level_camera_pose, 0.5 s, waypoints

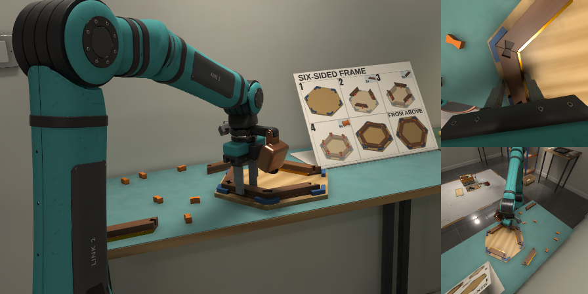R 39 419 1156, 0 100 0, 67 0 74, 42. Camera 455, -2 26 96, 100 6 0
R510605539500600500567500574042

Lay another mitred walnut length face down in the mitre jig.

R497595531500600500551500586050
